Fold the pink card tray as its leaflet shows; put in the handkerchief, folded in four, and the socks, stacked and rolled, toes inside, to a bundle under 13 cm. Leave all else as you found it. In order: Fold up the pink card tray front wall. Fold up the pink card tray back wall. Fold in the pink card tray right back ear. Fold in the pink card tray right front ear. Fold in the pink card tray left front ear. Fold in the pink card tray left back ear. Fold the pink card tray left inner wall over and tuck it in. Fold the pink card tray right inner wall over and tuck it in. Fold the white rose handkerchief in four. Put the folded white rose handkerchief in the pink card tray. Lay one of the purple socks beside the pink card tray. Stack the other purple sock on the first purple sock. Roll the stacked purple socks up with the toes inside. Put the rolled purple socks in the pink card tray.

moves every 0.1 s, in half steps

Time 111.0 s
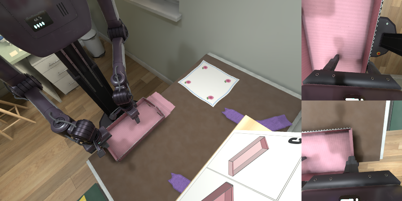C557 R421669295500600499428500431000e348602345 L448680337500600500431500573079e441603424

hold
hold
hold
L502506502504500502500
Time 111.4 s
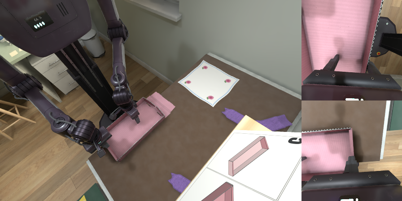C557 R421669295500600500428500431000e348603344 L448680337500600500431500573079e441603424

L500496504500500500500
L496486508
L490474512
L490462514
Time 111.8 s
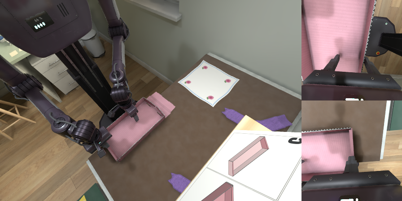C557 R421669295500600500428500431000e348603345 L447676339500600499431501573076e441603427

R498510498 L496454510500498500497
R498496498 L502460504494490502500
R498480500500498500511 L508472502486480504500
R500472504500486500500 L512476504482476503500
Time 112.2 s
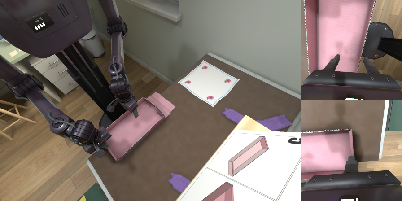C557 R421667295500600500429500430000e348603346 L448668340499600492424504565073e439602433

R500476512500474500522 L516478511482476503492
R501482516500468500500 L520480515482474503500
R503484518500466500526 L524482515482474505500
R505484522500466500500 L527484519482476505500
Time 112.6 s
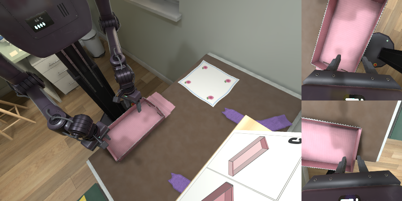C557 R421663298500600500446500416034e349602348 L452664342498598480414508550068e428598439

R507486522500468500500 L525486521484478505500
R503492516500480500500 L516492515492486504500
L504498506498496500497e500498506
R500500502500498500512 L502500502498498500495e518502511
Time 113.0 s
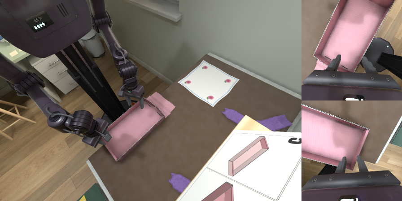C557 R422661301500600500460500408033e349602349 L456662345498596472409509540068e418595440

R506496512500488500500 L514496510492490504500e474490497
R509492524500476500500 L523492523488482508500e425476475
R503492520500482500500 L513494520490486506500e451482482
L504498508e508500508
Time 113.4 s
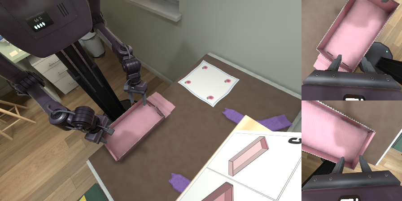C557 R424660304500600500471500404045e349602349 L459661348497594465405508531063e409592438

R500500502500498500500 Le537510521
R502500500500498500511 Le539510521
R506498510500490500500 L510498510494494504497e508500508
R509496526500478500500 L523494523488484508500
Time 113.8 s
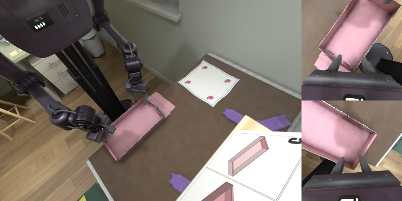C557 R425660306500600500477500403046e349602349 L462661350497593462404507527063e415593442

R505496524500478500500 L517494523490484508500e463490479
Le500500504
L502498502e527506521
R504498506500496498511 L508498504496496502500e520504513
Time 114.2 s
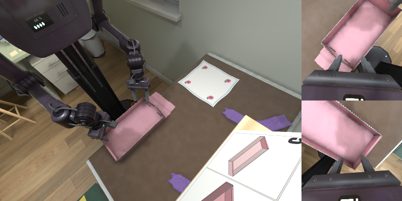C557 R425660308500600500484500401056e349602349 L463660352497591459402506521060e413592442

R509498520500482498500 L521498519490488506500
R511498532500470500511 L529498533484480511496
R511500536500466500500 L531498539482478513500
R513504536500466500511 L533500539484480513497
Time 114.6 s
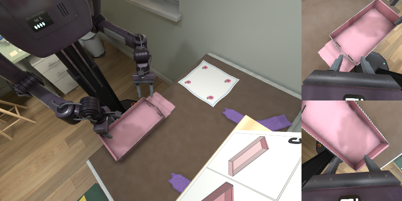C557 R428660315500600500507500400085e349602348 L470660359496585448400499506053e410592439

R513508534500466500500 L533502537483480515500
R513510530500468500504 L533504537483478517500e514510494
R513512528500468500500 L533506541483480517500e518510499
R509516526500466500500 L531508541483482515495e528506515
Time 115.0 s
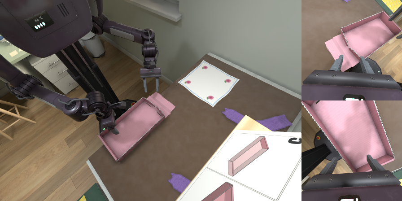C557 R431662321500600500533500406094e349603344 L478661367494577437401485491048e413594438

R505520524500466500500 L531510541483480517500e537500537
R505520518500468500500 L531512539483482517497e544498549
R504522512500466500500 L529516539483482517500e545496545
R504522510502466498500 L527520539485482520500e541494537
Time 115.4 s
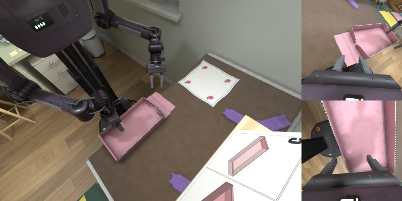C557 R433667325500600500556500417094e349603338 L485664376494568427407470480045e422593447

R500520504502468500500 L523522541493484518500e539494533
R498522502500472500500 L521526539499484518495e533494525
R500530502 L517532537501482518500e528500511
R498536500 L515534533501484518500
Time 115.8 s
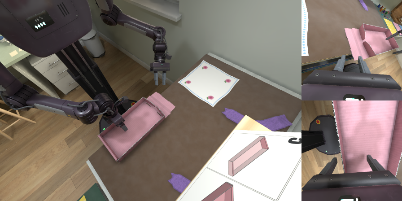C557 R433673325500600500569500427094e350603330 L490671384494566425416456469040e430593452

R498540500 L511536528503484518500
R498536500502500500500 L507538524503484518500
R496526500 L503540520501484518500
R498518500504500502500 L500542514501484518500
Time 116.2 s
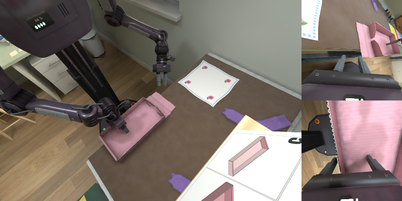C557 R433680325499600501569501427093e351602324 L492680389493566425428445458040e435594451

R498514500 L494542504501482518500
R496518500504500504500 L490538494501482518500
R496518500 L489532482503484518500
L491524480503488516500
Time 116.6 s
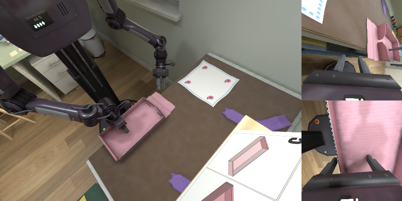C557 R433680325499600500568501427093e352602324 L490688388494566425442437449040e437596447

L496510488502494508500
hold
hold
R498518498506500504492 L494504488
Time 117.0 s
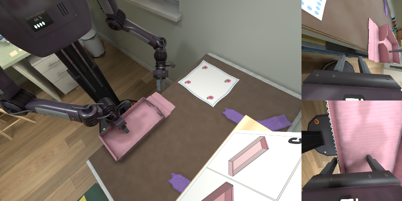C557 R433680325500600500568500427093e351602324 L489689387494566425444436448040e437597446

R502518494506500504483 L491506474
R504518492 L491504470
R504518490 L495500474
R496518500506498506500 L503496484
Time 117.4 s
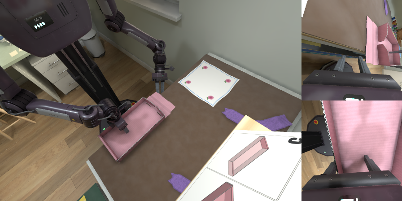C557 R434680324500600500568500427077e352602324 L488690381493566425444436448040e436598443

L506494492
L504492494
L498486494
L494476496
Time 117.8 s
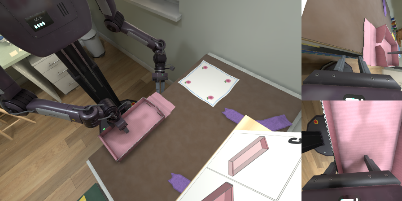C557 R434680324500600500568500427077e353602324 L488688380493566425444436448040e435598443

L496464496
L494460494
L492458490e470496499
L489456484e468494497
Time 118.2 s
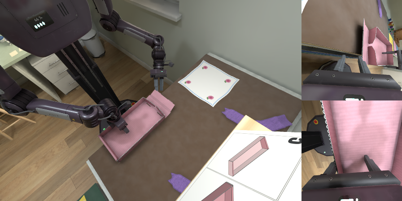C557 R434680324500600500568500427078e353602324 L487679379494566426444436448040e429597445

L485456479
L481458477
L477462473
L473468471
